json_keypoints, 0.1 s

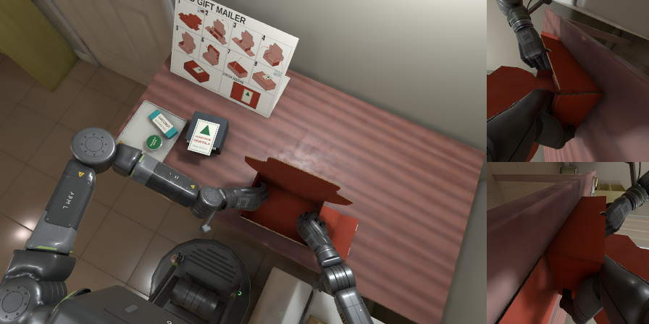R 471 -268 914, 81 -4 -59, 4 100 0, 0, tips 17 35 106, 20 49 106, 7 48 65, -10 43 56, -22 41 51. L 455 -49 918, 60 9 -79, -8 100 4, 16, tips 15 -38 123, 21 -69 124, 4 -68 124, -13 -70 121, -27 -72 110. Base. Camera 273 -99 1870, 26 12 -96, 44 -90 1
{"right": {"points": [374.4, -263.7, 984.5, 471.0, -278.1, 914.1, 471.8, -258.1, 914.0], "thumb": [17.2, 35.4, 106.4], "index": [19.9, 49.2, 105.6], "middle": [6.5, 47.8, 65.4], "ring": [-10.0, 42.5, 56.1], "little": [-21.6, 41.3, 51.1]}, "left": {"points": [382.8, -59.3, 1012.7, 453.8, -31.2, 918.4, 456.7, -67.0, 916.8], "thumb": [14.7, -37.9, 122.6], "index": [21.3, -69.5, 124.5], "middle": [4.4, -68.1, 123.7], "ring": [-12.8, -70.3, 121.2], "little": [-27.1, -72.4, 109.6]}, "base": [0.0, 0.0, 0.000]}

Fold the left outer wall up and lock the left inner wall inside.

{"right": {"points": [375.0, -263.6, 978.5, 471.4, -277.5, 907.7, 472.2, -257.5, 907.7], "thumb": [20.5, 59.1, 90.7], "index": [23.6, 32.5, 92.5], "middle": [6.6, 46.1, 64.5], "ring": [-10.5, 42.0, 56.6], "little": [-20.9, 40.5, 51.8]}, "left": {"points": [382.8, -62.9, 1013.6, 453.8, -42.8, 918.4, 455.4, -63.0, 917.5], "thumb": [21.3, -73.7, 101.6], "index": [20.2, -51.5, 118.5], "middle": [4.4, -60.2, 120.7], "ring": [-12.8, -68.2, 121.2], "little": [-27.1, -71.3, 109.6]}, "base": [0.1, -0.1, 0.000]}
